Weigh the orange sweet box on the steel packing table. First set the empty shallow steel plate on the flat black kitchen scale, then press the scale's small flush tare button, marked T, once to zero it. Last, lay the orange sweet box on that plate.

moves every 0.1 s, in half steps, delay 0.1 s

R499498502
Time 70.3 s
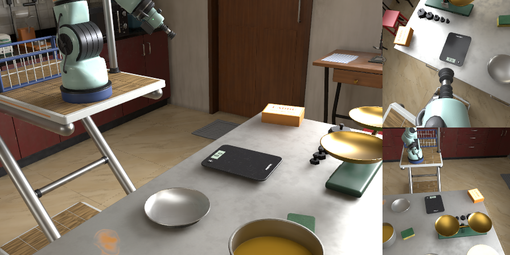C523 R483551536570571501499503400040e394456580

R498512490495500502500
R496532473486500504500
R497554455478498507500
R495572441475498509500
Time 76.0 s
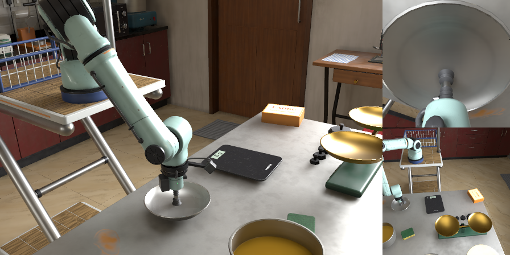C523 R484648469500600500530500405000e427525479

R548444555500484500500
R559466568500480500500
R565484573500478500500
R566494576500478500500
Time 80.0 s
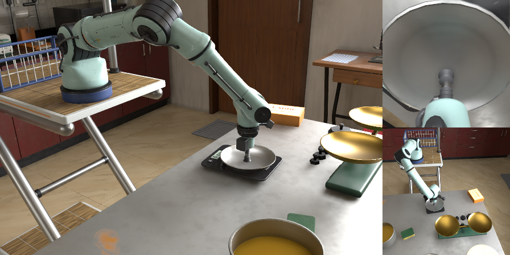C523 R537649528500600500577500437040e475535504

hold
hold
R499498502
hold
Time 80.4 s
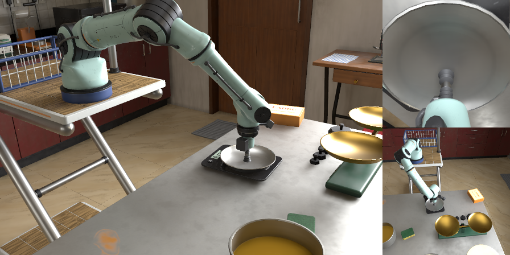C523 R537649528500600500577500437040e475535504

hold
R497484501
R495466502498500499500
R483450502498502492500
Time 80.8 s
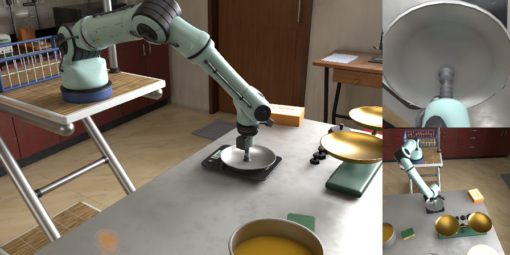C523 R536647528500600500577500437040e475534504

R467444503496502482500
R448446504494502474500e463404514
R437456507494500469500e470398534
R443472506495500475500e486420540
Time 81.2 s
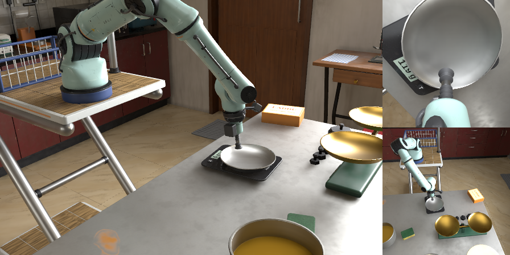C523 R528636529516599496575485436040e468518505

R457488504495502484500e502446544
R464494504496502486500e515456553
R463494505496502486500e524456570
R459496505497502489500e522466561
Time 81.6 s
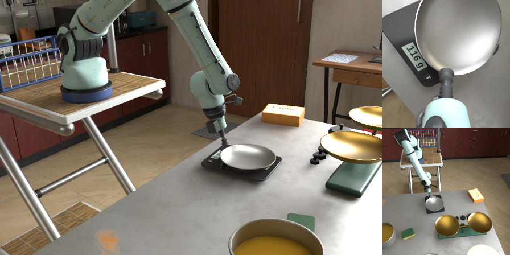C523 R518633529529595493572473436040e468503515

R457502504498500487500e489496492
R458506502495502484500e457524427
R461506502495504479500e447540408
R463510505493502478500e450554410
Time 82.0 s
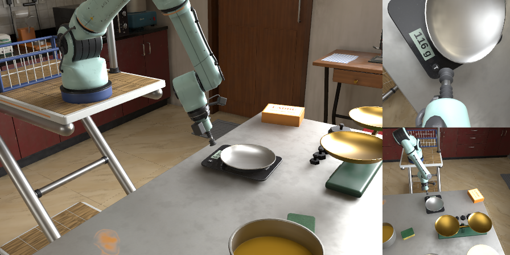C523 R509634530539592491568464436040e466502514

R466522504493500478500e457570414
R478520504496500482500e473558440
Re488528476
hold
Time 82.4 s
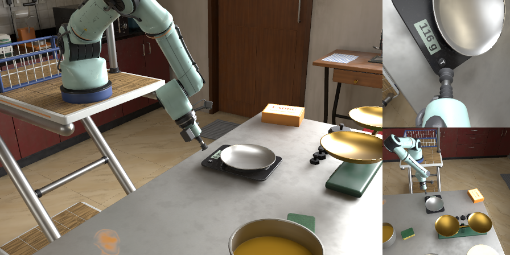C523 R503638530551585488562454437040e457514498

hold
R510516498
R521534495
R522538496
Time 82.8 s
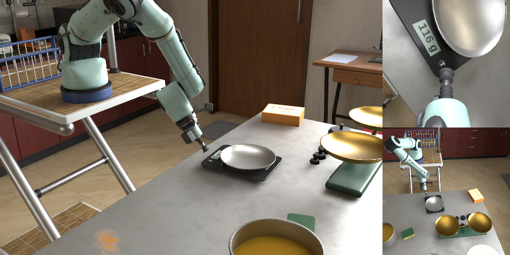C523 R505641530551585488562453437040e457516497

R520532497
R515526497
R513518498
R507510499
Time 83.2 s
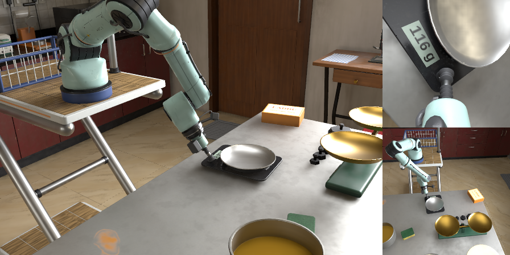C523 R509648529551585488562453437040e461524496

hold
hold
hold
R491476504
R486450509499500497500
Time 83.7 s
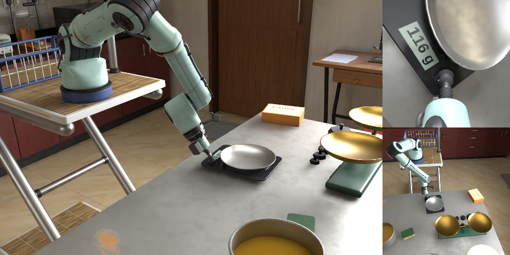C523 R510649529551585488562453437040e462525496

R506432523499496497500
R531428539499490497500
R548438559499484497500
R554456574499480497500
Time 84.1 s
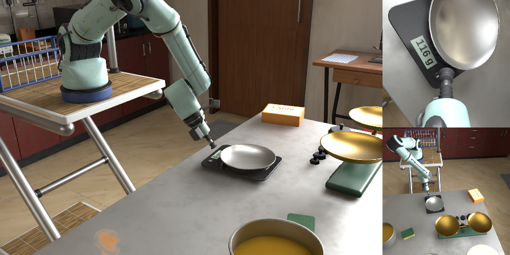C523 R512636534553584489564452440040e461513502

R556472582501478498500
R555480584501478498500
R554482585499480497500
R554484585499482497500
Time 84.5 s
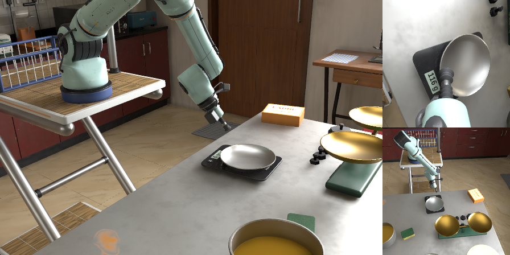C523 R524629550555583498572451450040e470507515

R554486585501482498500e540502553
R554488585502482496500e537504554
R553488587500482496500e538504561
R553488587499482497500e538504565
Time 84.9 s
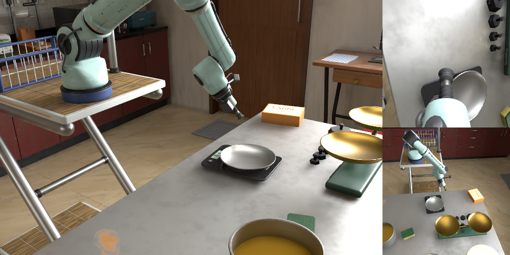C523 R537626569557582506577450460040e480506528

R554492585501484498500
R554492585501486498500
R553492587502486496500
R553494587502486496500
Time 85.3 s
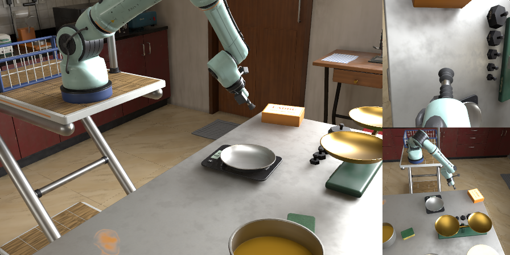C523 R547625586557581512580449469040e488507543

R554496585501488498500
R554496585499488497500
R554496585500488496500e521520572
R552494585502488496500e521530554
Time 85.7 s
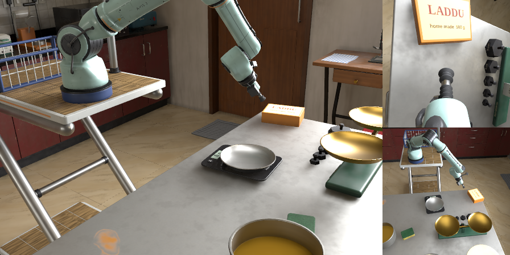C523 R561624607557580518582447478040e493510561

R546494572501492498500e519534528
R535496557501494498500e519538508
R519496533e512524499
Re503506499
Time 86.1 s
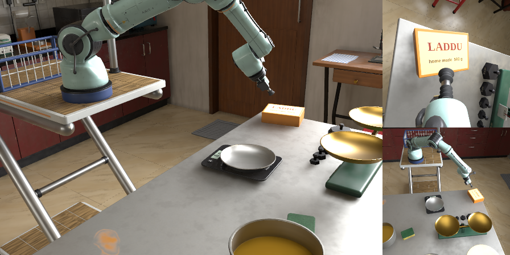C523 R572624623557579522582446483040e498517569

hold
hold
R513508500494500511500
R530520503490502524500
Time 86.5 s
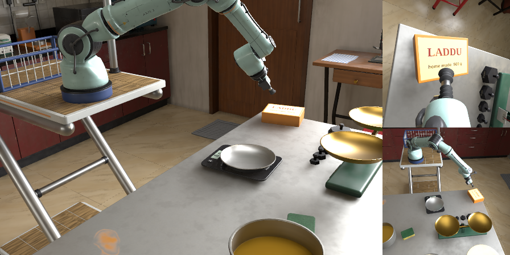C523 R572624624557579523582446483040e498518569

R537528499488502532500
R533532502488500535500
R527534501488500535500
R520534501487502534500
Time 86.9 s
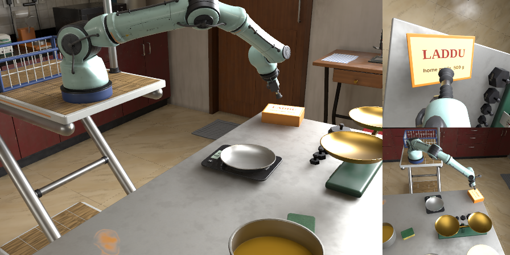C523 R580630625538591515592464486040e504538562

R515532501487502534500
R508530502487500534500
R502524501488500532500
R500520500489500526460
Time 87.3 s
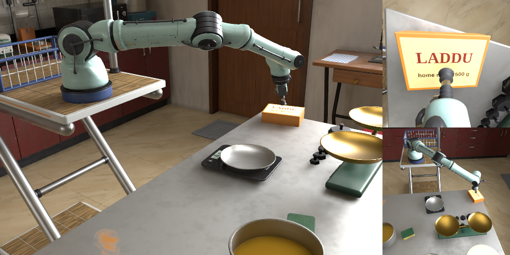C523 R584637625516599507598485488040e507555572

R498520499492500514500
R497518501497500505500
R498510499
hold
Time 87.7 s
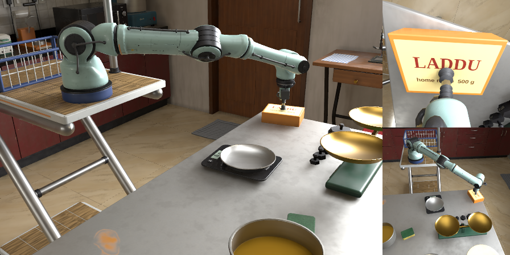C523 R584643625500600500599500488000e506566582

hold
R497484501
R498466499
R498440495
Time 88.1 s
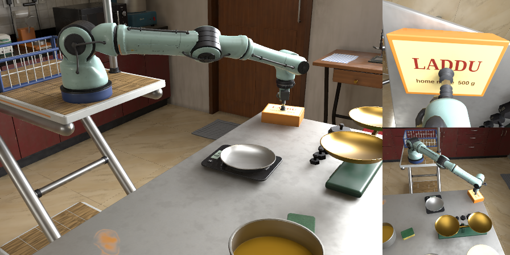C523 R584642625500600500599500488000e506566582

R491424486500502500500
R480418465500504500500
R468426440500508500500
R459450419500510500500e485416406
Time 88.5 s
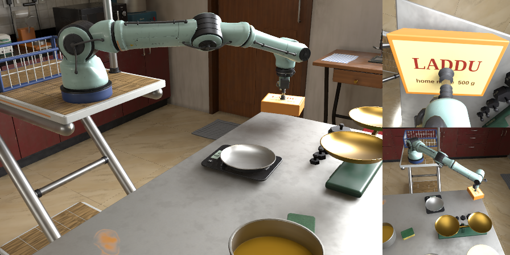C523 R582628621500600500599500487000e507553574

R455474410500512500500e480432406
R451490404500514500500e475446407
R451494401500514500500e471452410
R451494401500514500500e465458416
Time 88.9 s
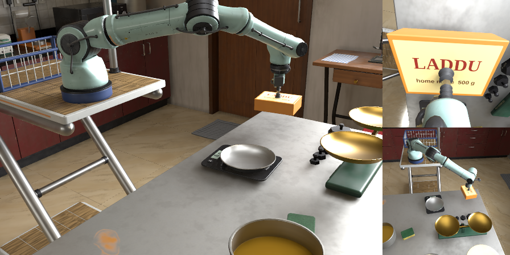C523 R573622602500600500598500478000e502537553

R451494404502514501500e464462422
R451494406502516501500e461466425
R451494406499516502500e459468428
R451494404500516500500e456470434
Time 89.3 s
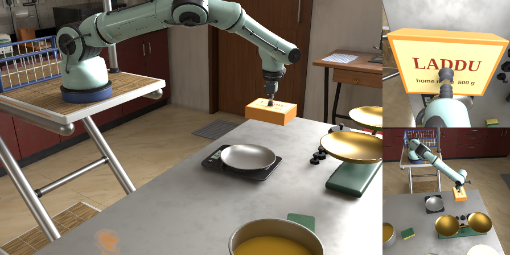C523 R562622581500600500595500468000e494529535

R453494405500518500500
R451496406500518500500
R451496406500518500500
R451496404499518502500
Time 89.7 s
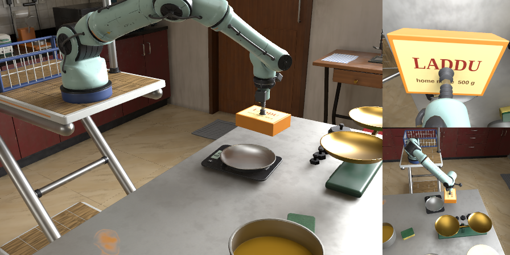C523 R552622559500600500590500455000e484522521

R453494405499520502500
R455498410500520500500
R457504418500518500500
R468514437500514500500
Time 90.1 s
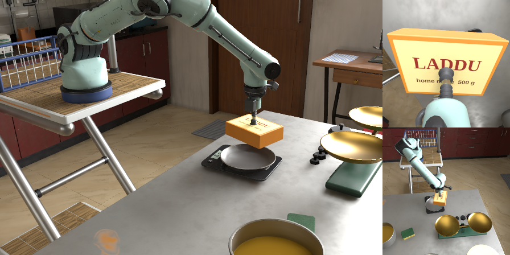C523 R541622538500600500582500443000e473519509

R478520456498508499500
R486514479498504499500
hold
hold
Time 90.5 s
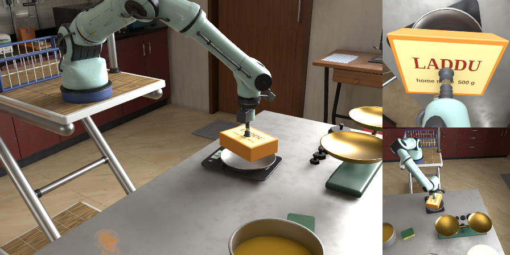C523 R536627528500600500577500437000e468520503

hold
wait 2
R502494505
hold
hold
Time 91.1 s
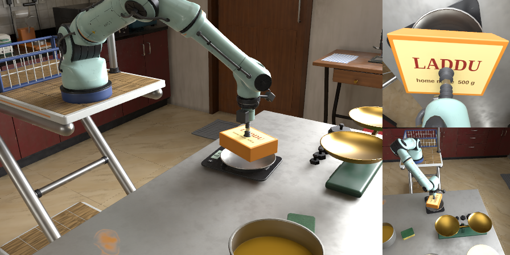C523 R536627529500600500577500437000e468520504

hold
R497508501
R497520501
R498520499
R500512500
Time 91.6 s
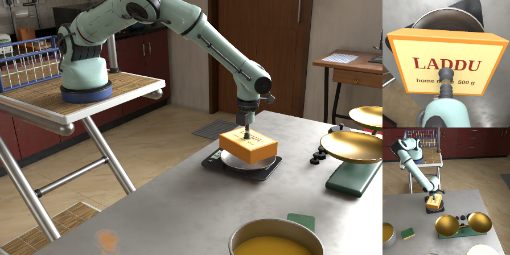C523 R536628529500600500577500437000e469521504

R500508500
R497504501
R497500501
hold
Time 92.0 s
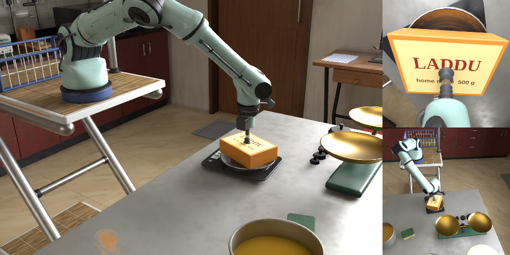C523 R536632528500600500577500437000e470523503

hold
R499500502500500500530
hold
hold
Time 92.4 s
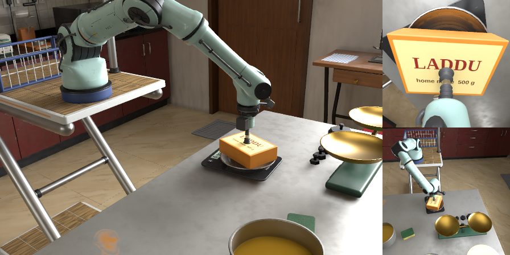C523 R536632528500600500577500437000e470524503

hold
hold
hold
R497488501498500495500
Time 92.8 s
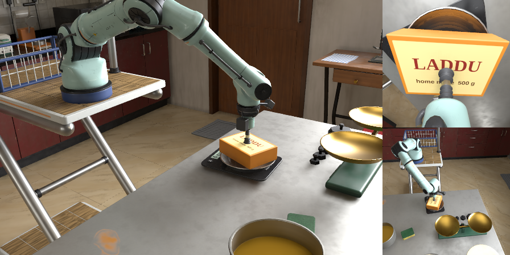C523 R536633528500600500577500437040e470524503

R497474501496500486500
R492458502496500478500
R486444504495500470500
R477434506493500467500
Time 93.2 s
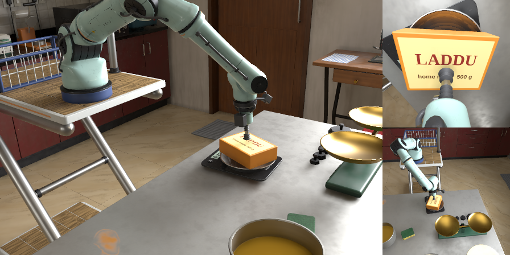C523 R536628528510600498577491437040e467517504

R464430508491500466500
R456436510493500467500
R453450511495500470500e477402581
R450458512495500475500e495408611
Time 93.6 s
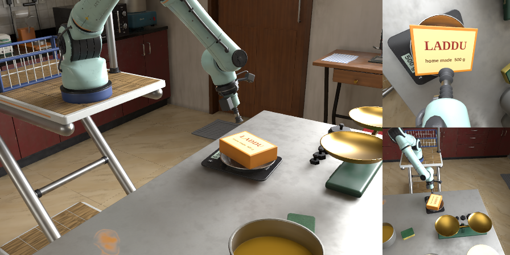C523 R529614530535593492572468438040e457496512

R455466512495500479500e494432588
R461474509497500485500e475468521
R469480506498502487500e462492473
R479486505498502490500e470500471
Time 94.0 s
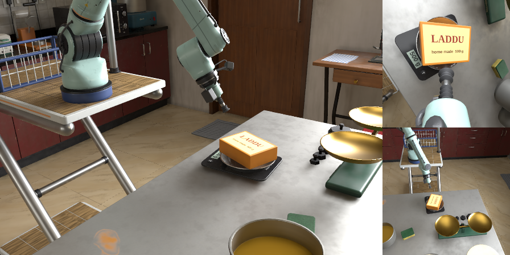C523 R520607532548587491567457439040e454482527

Re489502487
R499496502498500499500
hold
R499498502
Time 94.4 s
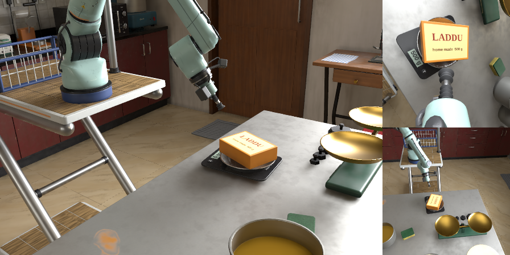C523 R517605532553584490564452439040e450482523

hold
hold
hold
hold
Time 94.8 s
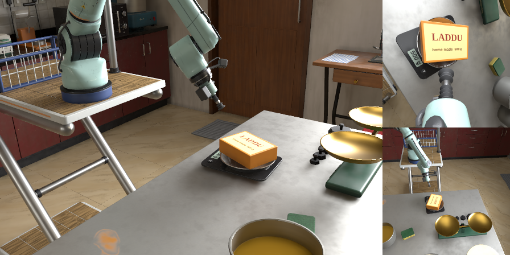C523 R517605532553584489564452439040e450482523

hold
hold
hold
hold
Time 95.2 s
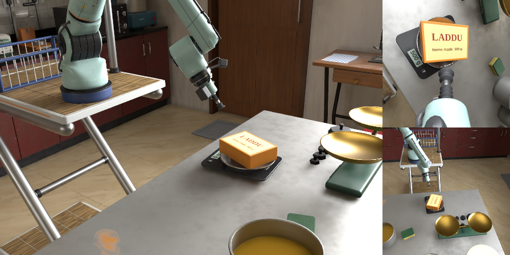C523 R517605532553584489564452439040e450482523

done
